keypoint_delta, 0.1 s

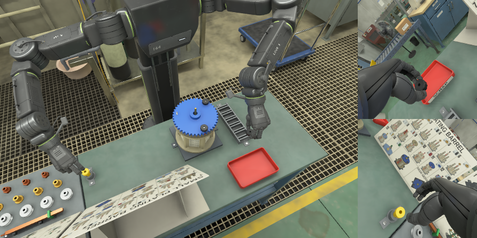R -408 699 290, 0 100 0, 69 -1 -73, 37, tips 13 14 104, 20 63 105, 5 64 105, -8 34 55, -18 32 50. L 223 661 387, 1 100 0, -24 1 97, 20, tips 13 -22 104, 20 -56 106, 6 -54 105, -8 -35 48, -18 -34 43. Base. Camera 824, -5 82 57, 100 6 0

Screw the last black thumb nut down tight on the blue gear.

R500500500497500503503500497t500500500m500500500r500500499l500500500 L437463519503500488496500516t501490497i499506499m500505498r500500500l500500500
